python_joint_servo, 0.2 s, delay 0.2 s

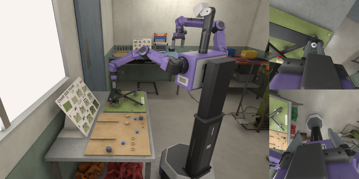R joints 151 24 72 99 2 -114 105, 357 -37 464, 0 0 -100, 0 -100 0, 94. L joints 105 7 -41 56 64 -72 48, 584 500 95, 0 0 -100, 95 -31 0, 20. Torso joints 778. Base. Camera -743 992 702, 80 -43 -41, -47 -88 1
right.servo_j([2.629, 0.419, 1.256, 1.731, 0.042, -1.991, 1.835])
right.gripper.move(0.094)
left.servo_j([1.829, 0.128, -0.718, 0.973, 1.119, -1.260, 0.831])
left.gripper.move(0.020)
torso.move(0.778)
base.move(0.000, 0.000, 0.000)

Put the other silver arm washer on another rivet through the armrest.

left.servo_j([1.828, 0.129, -0.717, 0.972, 1.117, -1.259, 0.823])
left.gripper.move(0.030)
base.move(0.000, 0.000, -0.001)
